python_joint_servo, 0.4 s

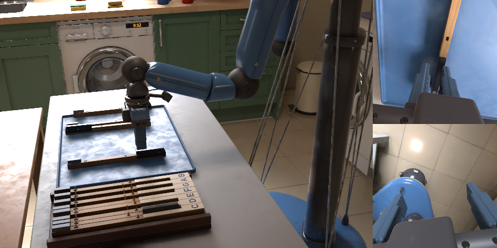R joints 65 -2 112 0 -110 -37, 221 -519 55, 0 0 -100, -48 -88 0, 94. L joints 31 8 102 -1 -110 -1, 419 421 64, 0 1 -100, 51 -86 -1, 18. Torso joints 665. Base. Camera -57 1472 658, 27 -86 -42, -96 -29 -2
right.servo_j([1.137, -0.037, 1.955, 0.001, -1.920, -0.641])
right.gripper.move(0.094)
left.servo_j([0.540, 0.134, 1.784, -0.009, -1.918, -0.014])
left.gripper.move(0.018)
torso.move(0.665)
base.move(0.000, 0.000, 0.000)

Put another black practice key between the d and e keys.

left.servo_j([0.514, 0.125, 1.769, -0.004, -1.894, 0.014])
